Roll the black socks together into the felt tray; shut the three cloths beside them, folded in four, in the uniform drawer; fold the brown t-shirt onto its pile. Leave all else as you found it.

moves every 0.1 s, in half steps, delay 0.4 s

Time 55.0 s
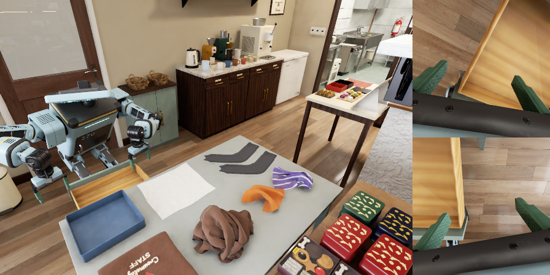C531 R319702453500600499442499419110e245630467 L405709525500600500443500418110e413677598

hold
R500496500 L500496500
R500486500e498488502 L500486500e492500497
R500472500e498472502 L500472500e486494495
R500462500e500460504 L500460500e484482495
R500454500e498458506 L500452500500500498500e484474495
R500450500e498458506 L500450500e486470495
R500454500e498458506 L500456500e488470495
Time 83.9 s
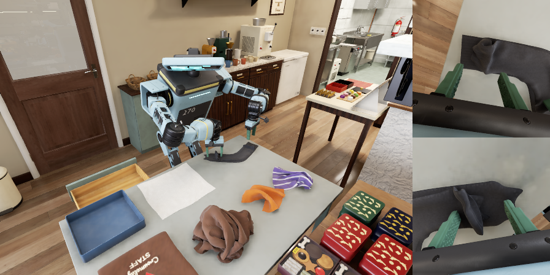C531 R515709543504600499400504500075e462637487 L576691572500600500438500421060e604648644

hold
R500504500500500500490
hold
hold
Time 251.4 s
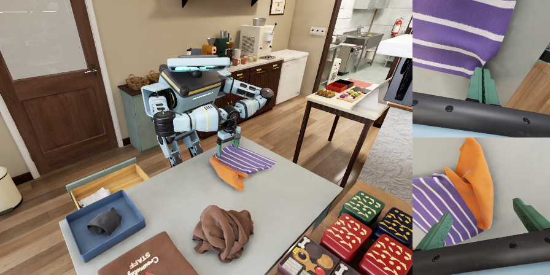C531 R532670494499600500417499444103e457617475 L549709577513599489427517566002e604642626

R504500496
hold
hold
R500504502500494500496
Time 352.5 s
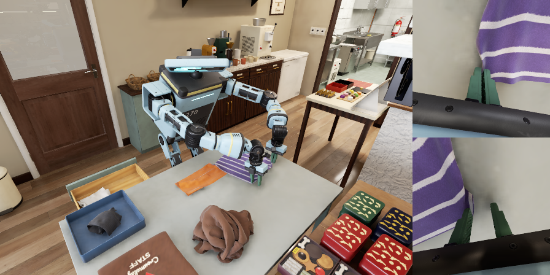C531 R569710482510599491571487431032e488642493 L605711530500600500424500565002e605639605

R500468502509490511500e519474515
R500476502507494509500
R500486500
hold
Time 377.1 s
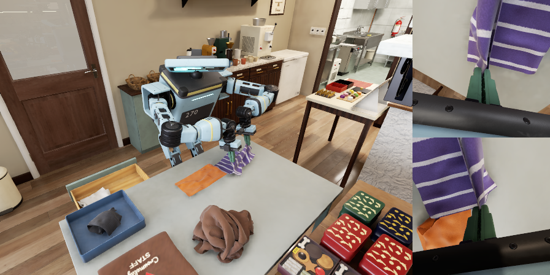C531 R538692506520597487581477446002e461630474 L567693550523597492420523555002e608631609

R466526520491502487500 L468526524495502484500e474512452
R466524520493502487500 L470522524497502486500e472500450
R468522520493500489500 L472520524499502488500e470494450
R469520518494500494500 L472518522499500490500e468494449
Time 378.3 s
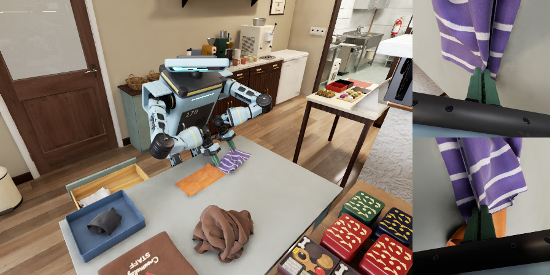C531 R520708518544585471571447453002e449646474 L548708562552584483434552554002e592637582

R523476486507500513500 L521476492503498512500
R534462478509500517500 L531466484505498516500
R538456475511500519500e525446494 L536460481504498520500
R542452473513500517500e526446496 L538456477504496524500
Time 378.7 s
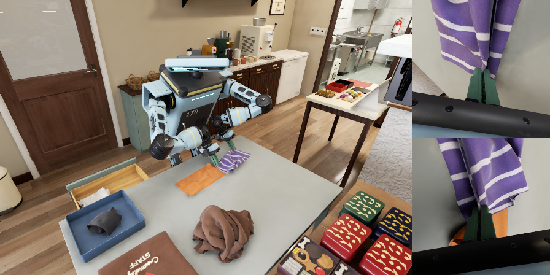C531 R519708518545585471571447453002e449646474 L548709562552584483434552554002e591637582

R546450473511500517500 L540456475506496527500
R548448472509500515500 L542456475510498529500
R551446468509500513500 L546452471512498531500
R553446464509500513500 L551450468512498533500
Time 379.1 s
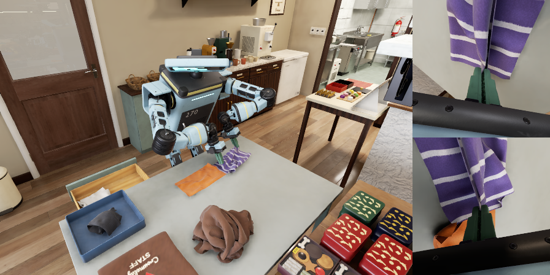C531 R527700513533592478577460450002e455634473 L555700558539591485427541554002e602626596

R557448462507500511500 L553452466514498533500
R557458462504500506500 L553460466512498527500e506482525
R555472462502500504500 L553474466509500519500e501488508
R553494462 L551494466503500510500
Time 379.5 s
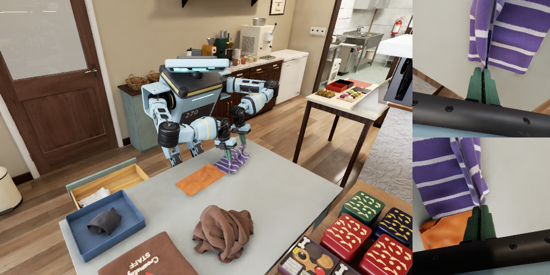C531 R538688507523596485580473447002e462627474 L564690552518598493419519555002e608619610

R553516464 L548516470
R551536466 L548534472
R549548466 L546544471
R547552467 L544548473
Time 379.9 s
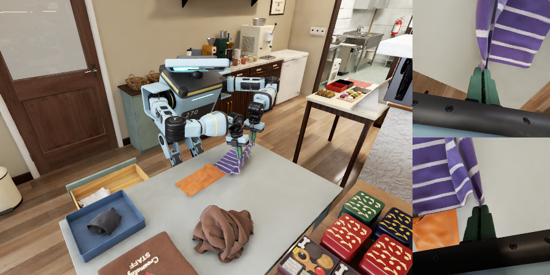C531 R549680500518598489582479446002e468623477 L575682545501600499417501555002e609617613

R542552471 L540548475
R540552473e536522527 L538550477
R538554473 L536550479
R536554475 L534550478e492520477
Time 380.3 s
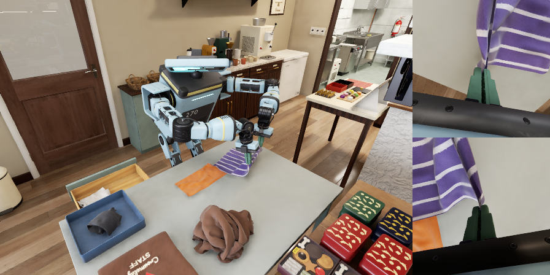C531 R561688491517598489582480446002e477629482 L586689537499600500416500555002e608622610

R534554476 L532548480
R528544480 L525542486
R521532486 L519532489
R511520491 L510518495
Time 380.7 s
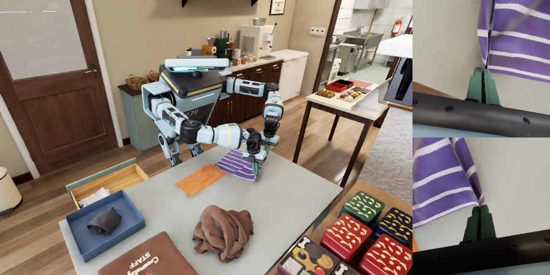C531 R570699486517598489582480446002e485635489 L594700532499600500416500555002e606628605

hold
hold
hold
hold
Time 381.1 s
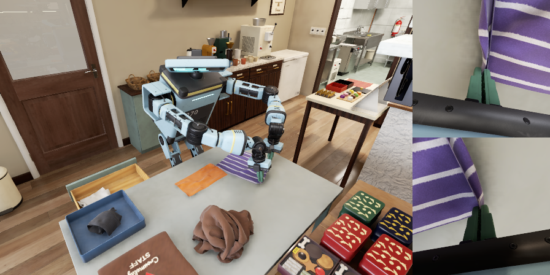C531 R576707482517598489582479446002e490639494 L599707529500600500416500555002e605631603

L502502500502500500514
L502502498502500500524
hold
L500498496500500500507
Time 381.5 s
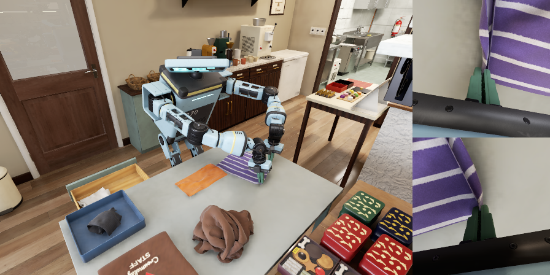C531 R576708482518598489582479446002e491640495 L600708529500600499416500555002e605631602

L504488496
L506478494
L510466495
L510460495500500500505
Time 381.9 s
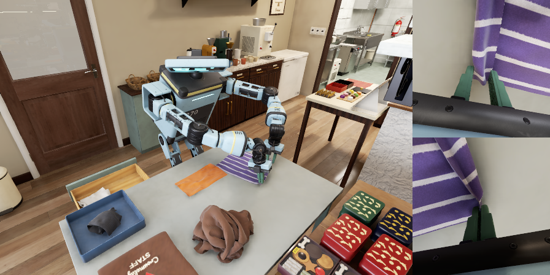C531 R576708482518598488582479446002e491640494 L600708528500600500416500555028e605631602

L510460495
L508468497
L504484498
hold
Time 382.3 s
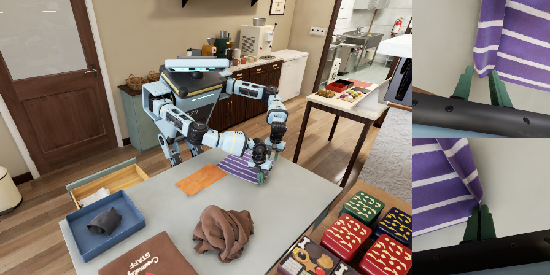C531 R576708482518598488582479446002e491640495 L602702527500600500416500555033e605630602

L500500500
hold
L498500500500500500497
L490506503500496500500
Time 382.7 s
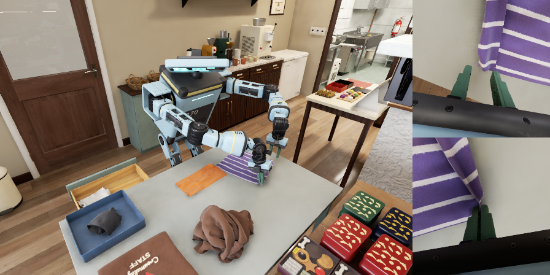C531 R576708482518598488582479446002e491640495 L603697527500600500416500555033e605627602

L481516507500492500497e500498502
L473522508500490500500
L469524506500490500497
L473528508500490500500
L482524505
L492522503500496500500
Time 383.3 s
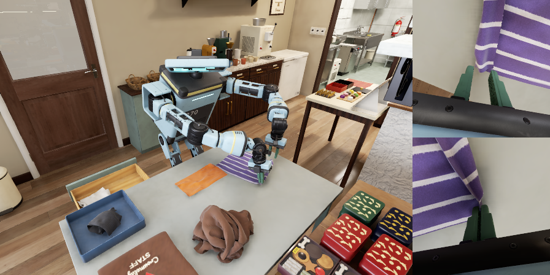C531 R576708482518598488582479446002e491639495 L601699527500600500415500552027e605627602

L496522502
L500522500
L500522500
L500518498
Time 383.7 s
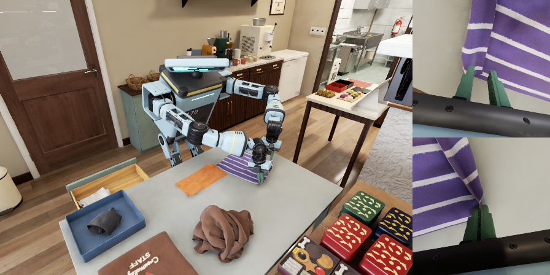C531 R576708482518598488582479446002e491639495 L595704529500600500412500547024e605629602

L500514500
hold
L500502500
hold
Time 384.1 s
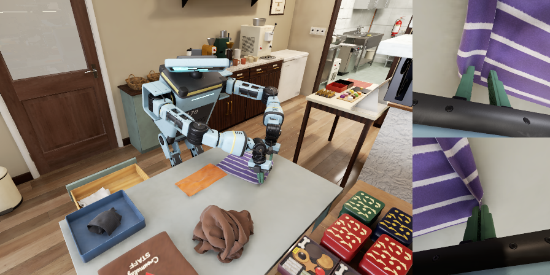C531 R576708482518598488582479446002e491639495 L595709529500600500411500546024e605632602

hold
hold
L498500500500500500496
L498500502500500500492
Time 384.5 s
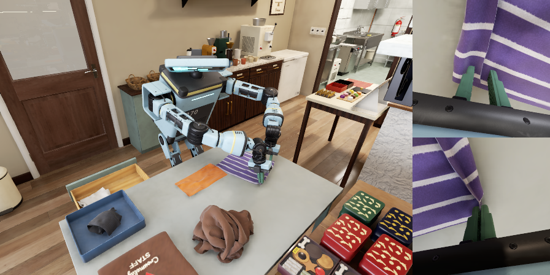C531 R576708482518598488582479446002e491639495 L595711529500600500411500546024e604633602

L498500502
L498500502500500500496
hold
L498500500500500500497
L498500502
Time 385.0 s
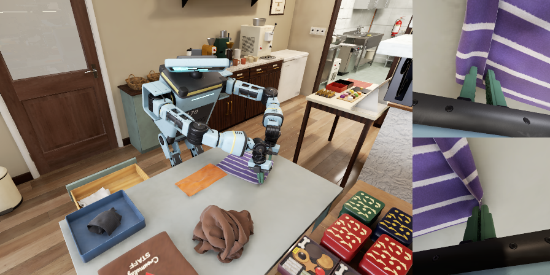C531 R576708482518598488582479446002e491639495 L595711529500600500411500546016e604633602

L496500502500500500497
hold
L498500500
L498500502
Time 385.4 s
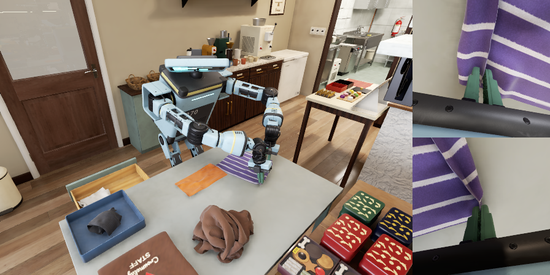C531 R576708482518598488582479446002e491639495 L594711529500600500411500546008e605633602

hold
hold
hold
hold
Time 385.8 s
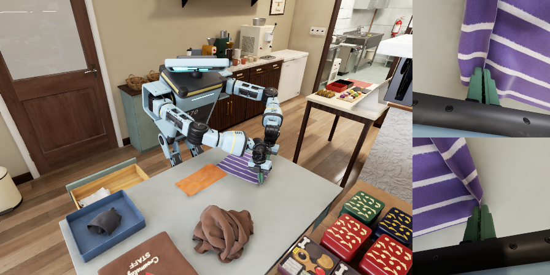C531 R576708482518598488582479446002e491639495 L594711529500600500411500546002e605633602

R492492503 L496492502500502500500
R481482509 L494484502500504500500
R473476512498502498500 L494476502500506500500
R467474514 L492472505500506500500
R463474515500502498500 L490470505500506500500e504478502
R462472519498502496500 L489470507500508500500
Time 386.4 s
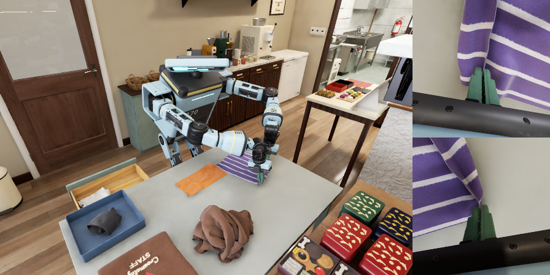C531 R575707482518598488582479446002e488638492 L593709530500600500412500547002e605632602

R458474525498502496500e460478469 L483472511498508498500
R454476531498502496500 L475472518496506496500
R449478536496502496500 L466472526496508494500
R445480540494502494500 L460474531496508494500
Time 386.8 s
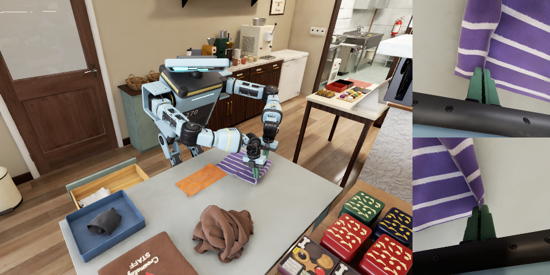C531 R568702485519597487580477445002e482636486 L591704531500600500413500550002e606629603

R445482540494504494500 L457480533496508494500
R447488538494504494500 L457486533496508494500
R453496535494504494500e475494488 L460494531496506494500
R457502533494502494500e477496490 L464500527496504496500e502492506
